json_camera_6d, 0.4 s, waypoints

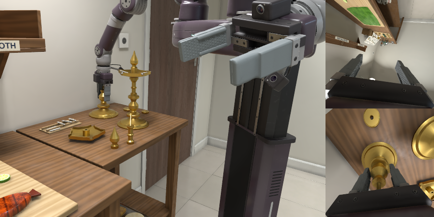R -288 -55 1269, -6 96 27, 65 24 -72, 55. L 58 -61 314, -87 37 -32, 46 38 -80, 94. Base. Camera 403, 5 -96 -28
{"right": {"position": [-0.288, -0.055, 1.269], "rotation": [0.757, -0.137, 0.639, 0.651, 0.245, -0.718], "gripper": 0.055}, "left": {"position": [0.058, -0.061, 0.314], "rotation": [0.176, 0.844, 0.506, 0.459, 0.385, -0.801], "gripper": 0.094}, "base": [0.000, 0.000, 0.000]}

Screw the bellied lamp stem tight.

{"right": {"position": [-0.287, -0.055, 1.269], "rotation": [0.035, -0.276, 0.961, 0.998, 0.064, -0.018], "gripper": 0.055}, "left": {"position": [0.058, -0.061, 0.314], "rotation": [0.176, 0.843, 0.508, 0.459, 0.386, -0.800], "gripper": 0.094}, "base": [0.000, 0.000, 0.000]}
